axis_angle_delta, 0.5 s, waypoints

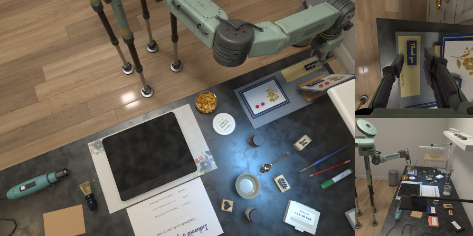R 773 297 75, 28 15 -95, 91 -35 21, 38. Base. Camera 710 -404 886, -18 16 -97, 70 72 -1

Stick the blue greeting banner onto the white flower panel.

position: 1.2 0.3 -4.8; rotation: -0.46 0.89 -0.03 18.1; gripper: 3.8
base: 0.0 0.0 0.0
